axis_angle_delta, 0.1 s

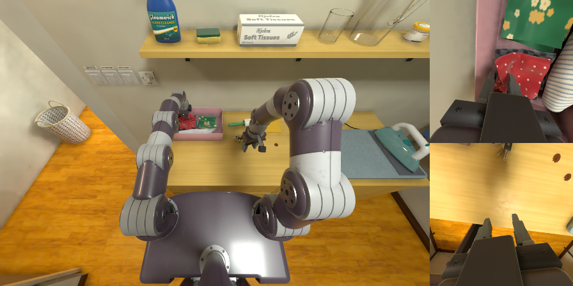R 384 -172 1057, 0 0 -100, 34 -94 0, 46. L 711 194 950, 32 0 -95, -95 0 -32, 30. Base. Head 0 57. Camera 13 0 1678, 54 0 -84, 0 -100 0

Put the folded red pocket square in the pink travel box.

right position: 0.0 0.0 0.0; rotation: -0.98 -0.18 -0.03 0.1
left position: -0.6 0.0 1.1; rotation: 0.03 1.00 -0.03 0.2
base: 0.0 0.0 0.0
